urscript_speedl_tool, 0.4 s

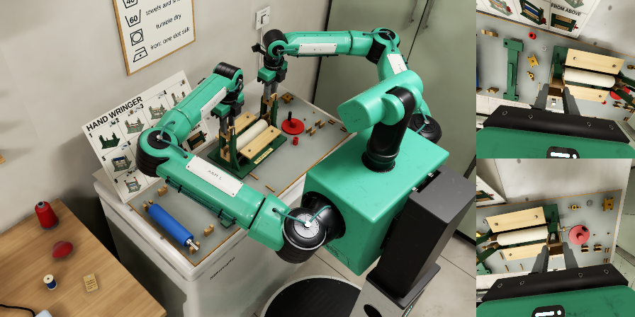R 133 1058 1293, -1 100 0, 65 1 76, 28. L -18 1057 1118, 0 100 1, 65 -1 76, 28. Camera 1267, 1 74 68, 100 -2 0

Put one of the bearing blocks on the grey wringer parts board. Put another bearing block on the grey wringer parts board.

speedl(in_tool([0.001, -0.003, -0.117, 0.00, 0.00, 0.00]), a=5) # right
rq_move(255) # right
speedl(in_tool([0.000, -0.001, -0.117, 0.00, 0.00, 0.00]), a=5) # left
rq_move(254) # left
